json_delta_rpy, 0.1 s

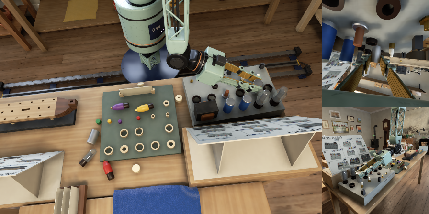R 816 -62 118, 75 54 -38, -59 81 0, 36. Base. Camera 963 -644 880, -39 27 -88, 68 73 -8

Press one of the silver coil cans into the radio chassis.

{"arm": {"position": {"x": 0.1, "y": 0.0, "z": -0.9}, "grip": 0.00}}
